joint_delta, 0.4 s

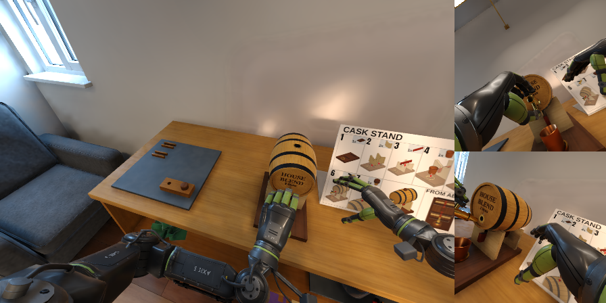R joints 43 68 -63 106 147 -2 -62, 528 -207 118, 41 54 -74, 72 30 62, 96, tips 16 -12 123, 21 106 124, 4 106 125, -12 107 122, -28 103 103. L joints 33 19 -84 118 -65 -78 85, 431 -49 149, 89 -21 -41, -42 4 -91, 48, tips 15 -16 124, 21 -79 126, 4 -79 125, -12 -71 122, -28 -74 109. Torso joints 434. Base. Head 18 39. Camera 104 25 575, 74 25 -62, 31 -95 0

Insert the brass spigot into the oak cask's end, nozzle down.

R504499496501499502501500r500499500l500501499 L501504502502503503501485t502473494i499518497m500512497l500500500 B500500500
